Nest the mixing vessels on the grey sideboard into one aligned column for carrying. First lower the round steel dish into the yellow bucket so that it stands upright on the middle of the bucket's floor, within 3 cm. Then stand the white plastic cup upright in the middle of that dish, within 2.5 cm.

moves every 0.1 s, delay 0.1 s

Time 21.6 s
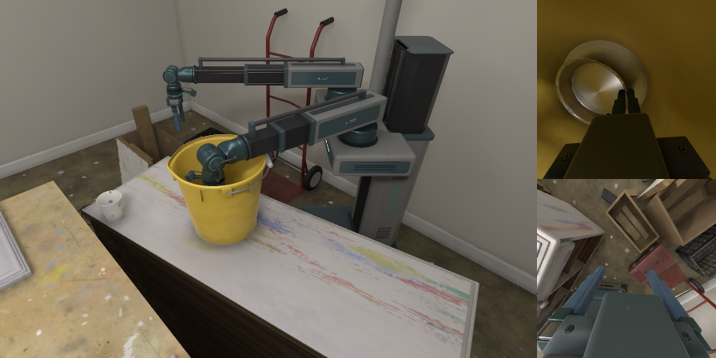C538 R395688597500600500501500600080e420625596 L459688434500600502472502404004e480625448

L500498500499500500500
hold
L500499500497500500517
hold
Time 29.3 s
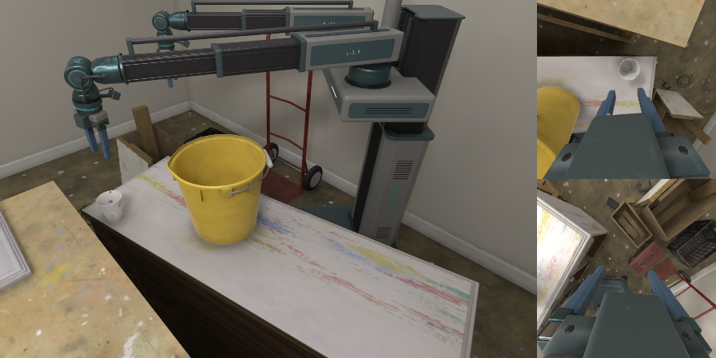C538 R395636597500600500501500600080e420572596 L374636452489599505411488544040e406572457

R501526501e499522500 L501526500e497522499
R501527501e499522500 L501527500e497522500
R501526501e499522500 L501526500e498522500
R501526500e499522500 L501526501e498522500
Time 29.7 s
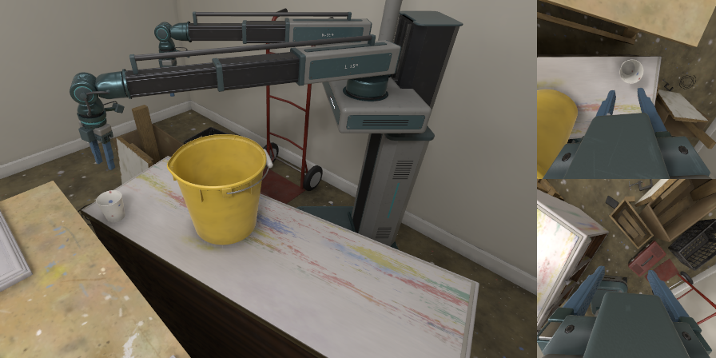C538 R395647597500600500501500600080e420582596 L374646452490599505411488544040e405582457

R501527500e499522500 L501526501e498522500
R501526500e499522500 L501526500e498522500
R500527500e499522500 L501526500e497522499
R500527500e499522500 L501526500e497522499
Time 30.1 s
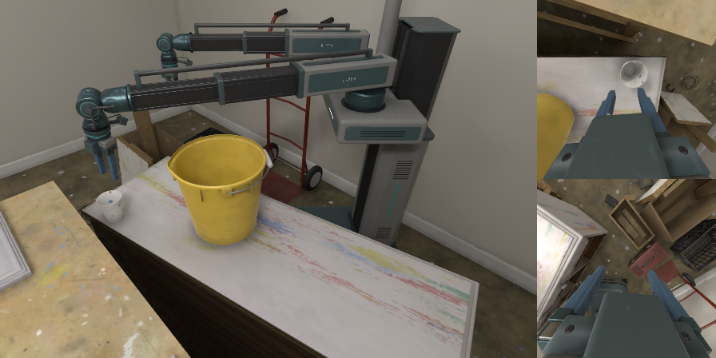C538 R395657597500600500501500600080e420592596 L374656452489599505411488544040e405592457

R501527500e499522500 L500526501e497522500
R501527501e500522500 L500526500e497522500
R501526501e499522500 L501526500e498522499
R501525500e499522500 L501525500e499522499
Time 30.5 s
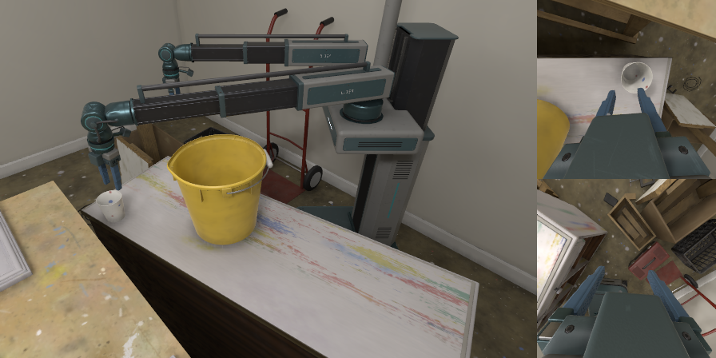C538 R395667597500600500501500600080e420602596 L374666452489599505411488544040e405602457

R501522500e500522500 L501522501e499522499
R501517500e499519500 L501516500e500519499
R501508501e499510500 L501508500e499510499
hold
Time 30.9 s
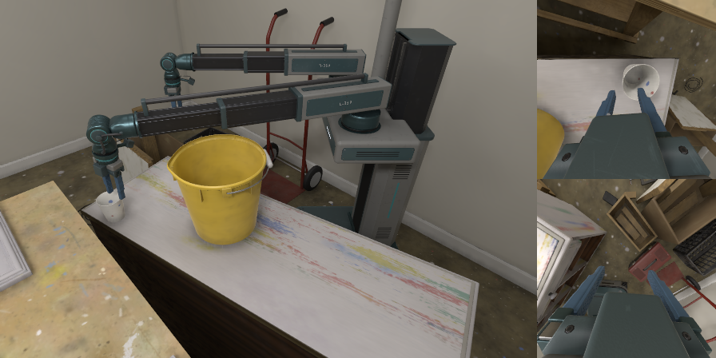C538 R395675597500600500501500600080e420612596 L374675452489599505411488544040e406612457

hold
hold
hold
R501500500 L501499500
R501506500e499508500 L501505500e498508500
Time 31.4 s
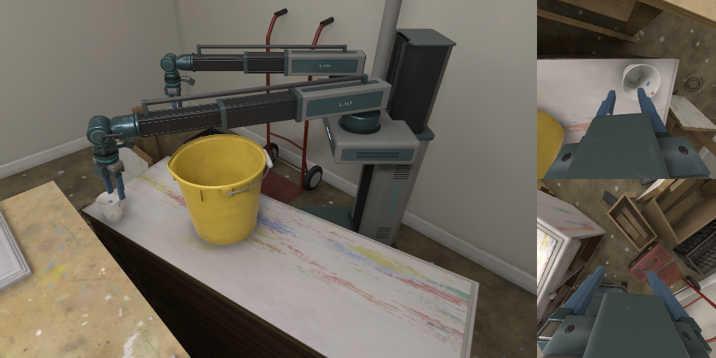C538 R395675597500600500501500600080e420612596 L374675452489599505411488544040e406612457

R501514500e499516500 L501513500e498516500
R500519500e499521500 L501519501e498521500
R500518500e499520500 L501518501e498520500
R501512500e499514500 L501512500e498514499
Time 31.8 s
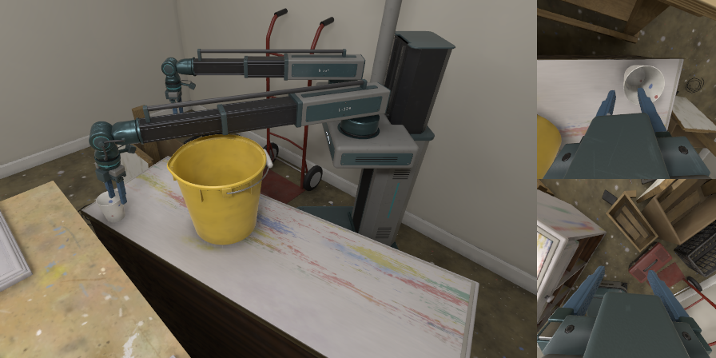C538 R395681597500600500501500600080e420618596 L374681452489599505411488544040e406618457

hold
hold
hold
hold
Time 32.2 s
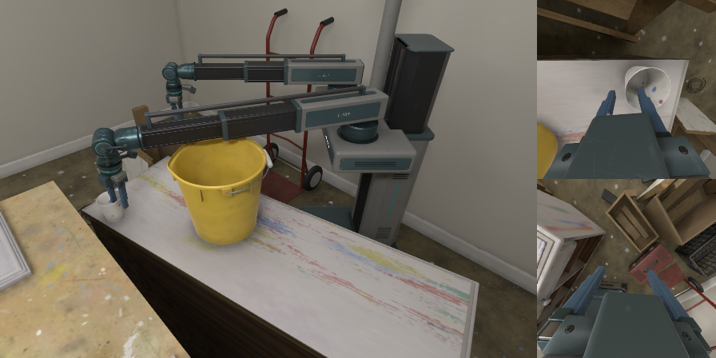C538 R395685597500600500501500600080e420622596 L374684452489599505411488544040e406622457

L499498498500500500484
L498498496500500500460
L499498496
hold
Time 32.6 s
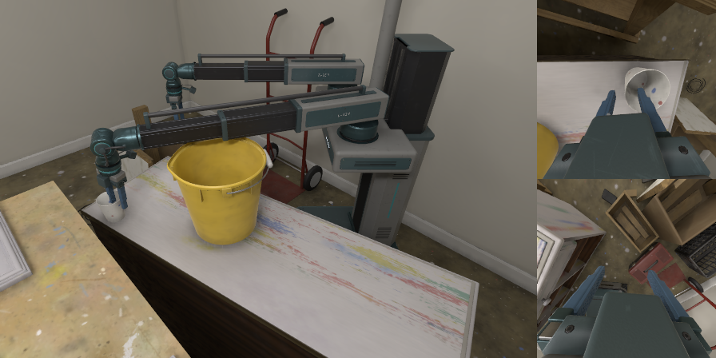C538 R395685597500600500501500600080e420622596 L374684451489599505411488544040e405622456

hold
hold
hold
hold
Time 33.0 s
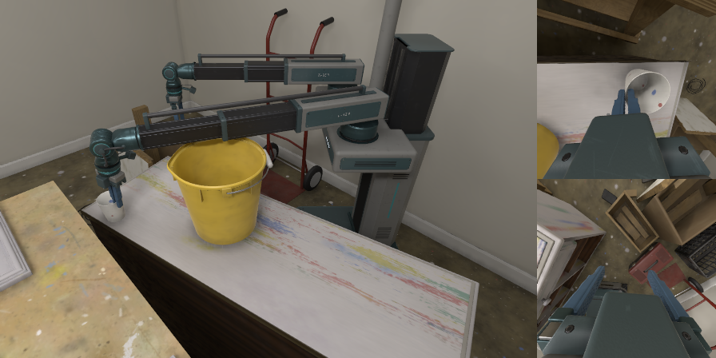C538 R395685597500600500501500600080e420622596 L374684451489599505411488544004e405622456

hold
L501497501
R501494500e499496500 L501494501e499496500
R501489500e499492500 L501489500e499492500
R501484501e499487500 L501484500e498487499
R501481501e499483500 L501481500e498483499
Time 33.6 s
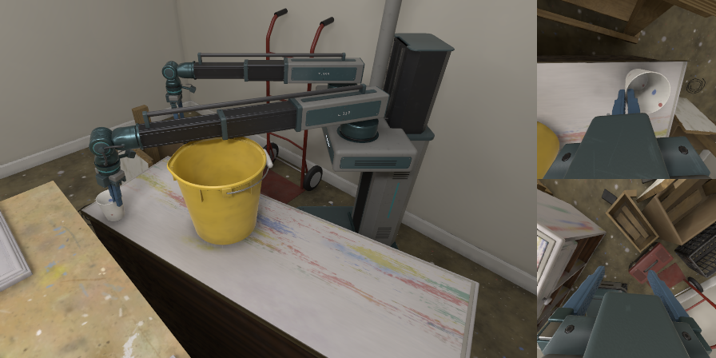C538 R395683597500600500501500600080e420620596 L374683451489599505411488544004e405620456

R500477500e499481500 L501477500e499481499
R500473500e499478500 L501473500e499478499
R501469500e499478500 L501469500e500478499
R501469501e500478500 L501468501e500478499
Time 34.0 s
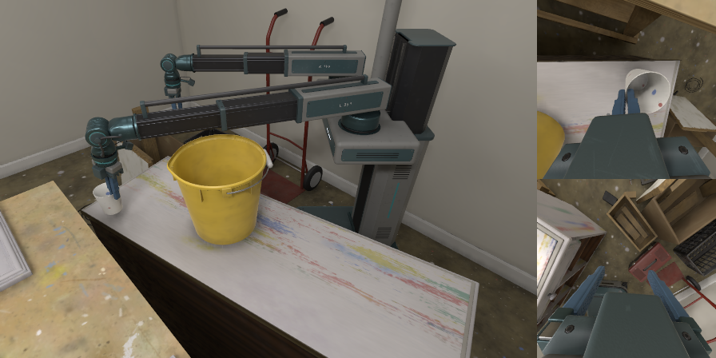C538 R395675597500600500501500600080e420612596 L374674450489599505411488544004e405612456

R501468501e499478500 L501468501e499478499
R501469500e499478500 L500469501e498478499
R501470500e499478500 L500470500e498478499
R501468500e499478500 L501468500e499478499
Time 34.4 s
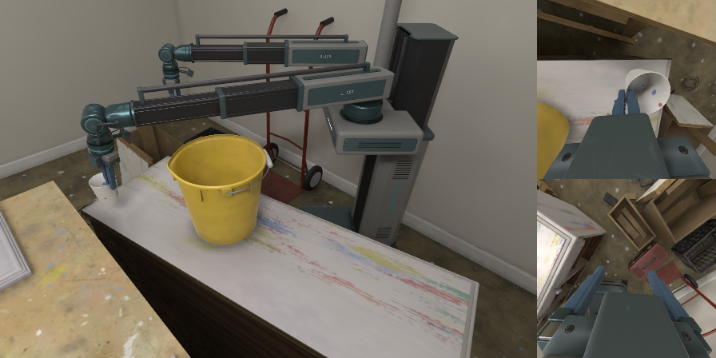C538 R395665597500600500501500600080e420602596 L374664451488599506411487544004e406602456

R501469500e499478500 L501468500e499478499
R501469500e499478500 L501469501e499478500
R501469501e499478500 L501469501e499478500
R501468501e499478500 L501468501e499478500
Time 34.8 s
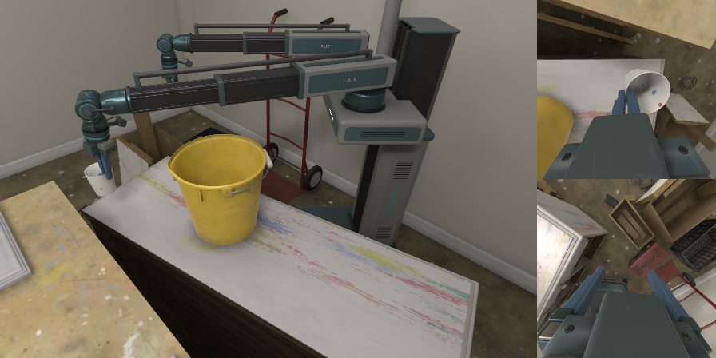C538 R395655597500600500501500600080e420592596 L374654451488599506411487544004e405592456

R501469501e499478500 L501468500e499478499
R501469500e499478500 L501469500e499478499
R501469500e499478500 L501469500e499478499
R501469500e499478500 L501469500e498478500
